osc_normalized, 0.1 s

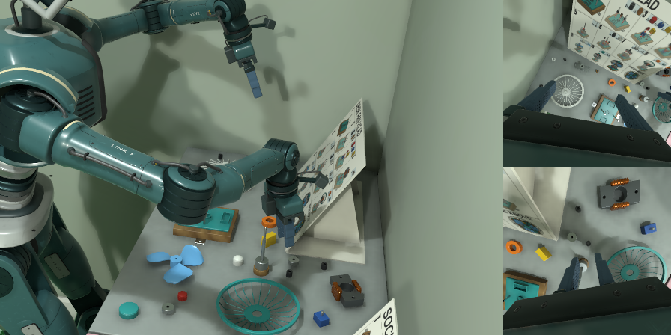R 558 -135 110, 16 3 -99, 22 -98 0, 29. L 519 239 325, 36 1 -93, 0 -100 -1, 110. Base. Camera 274 -1269 882, 15 87 -46, 99 -13 8

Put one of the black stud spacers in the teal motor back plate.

[0.024, -0.003, -0.100, -0.006, 0.027, 0.000, 0.48, 0.000, 0.000, 0.000, 0.000, 0.000, 0.000, -1.00, 0.000, 0.000, 0.000]
